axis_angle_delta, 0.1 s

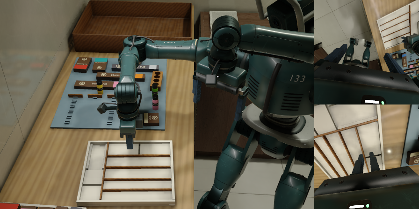R 438 -333 68, 0 0 -100, -79 -61 0, 19. L 415 -44 348, 0 0 -100, 0 -100 0, 110. Base. Camera 1110 297 956, -62 -48 -62, -61 80 0

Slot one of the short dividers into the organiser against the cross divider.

right position: -2.4 -3.2 0.6; rotation: -0.80 -0.60 -0.03 0.7
left position: 0.0 0.0 0.0
base: 0.0 0.0 0.0
